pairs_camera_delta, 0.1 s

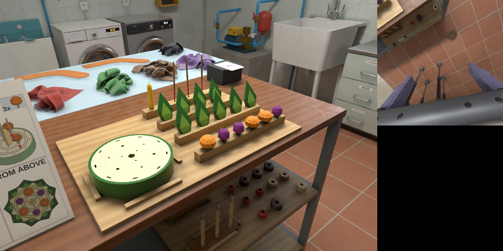R 524 -164 555, 3 87 49, 94 -20 28, 110. Base. Camera 1273, -3 -87 -50

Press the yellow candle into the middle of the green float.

position x=+0 y=-1 z=+0 rotation rx=+0.1 ry=+0.0 rz=+0.0
